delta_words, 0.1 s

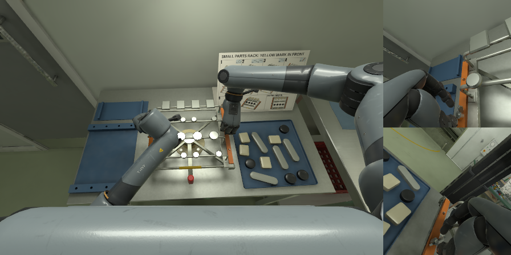R 154 625 355, -12 99 1, -6 0 -100, 5, tips 17 31 124, 25 62 125, 6 44 75, -13 40 67. L -182 624 341, -9 99 -8, 62 0 -78, 5, tips 17 -31 124, 25 -61 125, 6 -44 75, -13 -40 67. Base. Head 0 60. Camera 752, 0 87 50, 100 0 0

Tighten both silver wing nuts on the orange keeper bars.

R down 12 near 1 cw 4 close 1t499500500i500500500m500500500r500500500 L left 2 down 13 cw 7i500500500m500500500r500500500 B500500500 E500500
